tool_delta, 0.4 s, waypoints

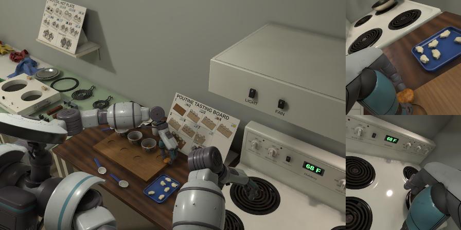R 200 921 784, 0 100 -1, 97 0 25, 119, tips 21 -14 152, 30 130 154, 6 130 155. L -39 1207 1286, -8 99 -8, -72 0 69, 14, tips 21 -34 153, 23 -81 154, 9 -55 86. Camera 1248, 0 58 81, 100 1 0

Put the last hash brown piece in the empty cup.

R500500500t500500500 L501500494500500500486t500496499i501504500m500500500
